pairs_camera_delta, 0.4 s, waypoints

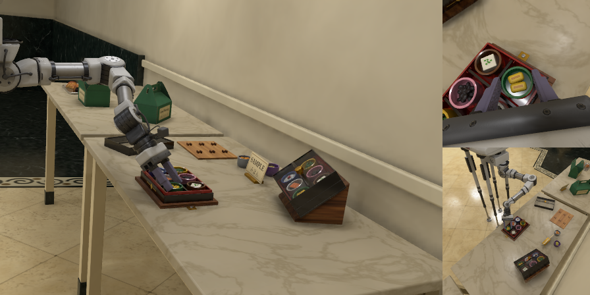R -139 104 1477, 59 81 -2, -32 21 -92, 55. Base. Camera 543, 11 -96 -25

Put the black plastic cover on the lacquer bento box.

position x=+0 y=-5 z=-1 rotation rx=+0.1 ry=+0.0 rz=+0.1 grip=+15 | base forward=+0 left=+0 turn_left=+0.0
